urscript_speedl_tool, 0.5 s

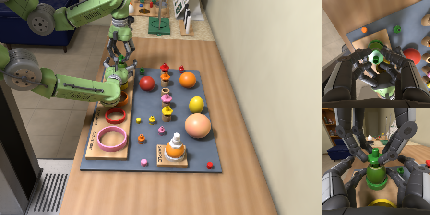R -134 660 1045, 6 10 99, 100 0 -7, 100, tips 19 -59 147, 18 58 147, -18 30 149, -18 -31 150. L -134 626 1049, 1 100 0, 94 -1 -35, 18, tips 19 16 146, 18 -18 145, -18 -19 145, -18 17 146. Base. Camera 1604, 4 65 76, 100 -6 0

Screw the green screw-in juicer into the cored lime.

speedl(in_tool([0.000, 0.000, 0.000, 0.00, 0.00, 0.00]), a=5) # right
rq_move(51) # right
set_thumb([0.000, 0.000, 0.000]) # right
set_index([0.000, 0.000, 0.000]) # right
set_middle([0.000, 0.000, 0.000]) # right
set_ring([0.000, 0.000, 0.000]) # right
speedl(in_tool([0.000, 0.000, -0.001, 0.00, 0.00, -0.59]), a=5) # left
rq_move(178) # left
set_thumb([0.001, 0.020, 0.002]) # left
set_index([0.000, -0.017, 0.003]) # left
set_middle([0.000, -0.017, 0.002]) # left
set_ring([0.000, 0.018, 0.002]) # left
set_base([0.000, 0.000, 0.000])
